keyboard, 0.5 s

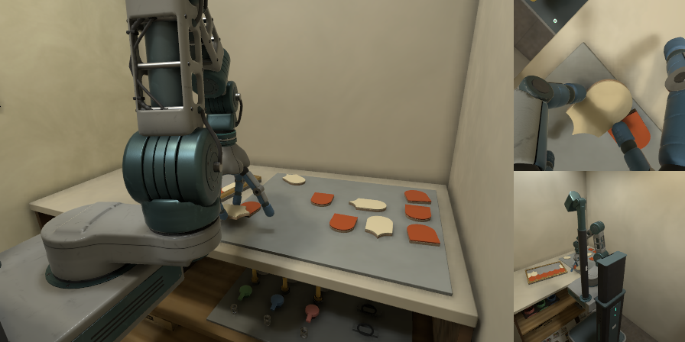R -83 323 675, 0 100 0, 38 0 93, 51, tips 0 -34 157, 102 0 154, 0 36 157, -102 0 153. Base. Camera 379, -2 33 94, 100 5 0

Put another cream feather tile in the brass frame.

> a62 r5 w122 i3 q25 x15 index -2 0 1 ring 2 0 1
